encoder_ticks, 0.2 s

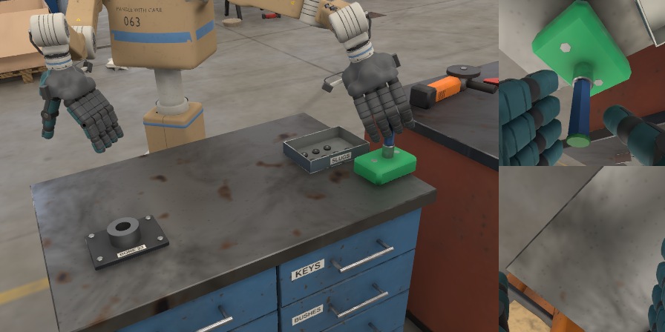R joints 68 -12 52 5 -114 -61, 619 53 1026, 0 0 -100, 0 100 0, 156, tips 0 -96 181, 43 93 184, 14 93 184, -14 93 184, -43 93 184. L joints 14 77 69 50 -91 -7, 404 820 1027, -2 41 -91, -98 -19 -6, 46, tips 0 37 180, 43 -34 183, 14 -34 183, -14 -34 183, -43 -34 183. Torso joints 570. Camera 1519 835 1514, -82 -29 -49, -30 95 -6
2821,1914,2643,2107,748,1355,156,0,-96,181,43,93,184,14,93,184,-14,93,184,-43,93,184,2204,2921,2832,2613,1015,1971,46,0,37,180,43,-34,183,14,-34,183,-14,-34,183,-43,-34,183,570

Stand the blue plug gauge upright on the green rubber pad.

2821,1914,2644,2107,748,1355,156,0,-96,181,43,93,184,14,93,184,-14,93,184,-43,93,184,2202,2930,2861,2623,997,1992,70,0,52,180,43,-48,183,14,-48,183,-14,-48,183,-43,-48,183,570
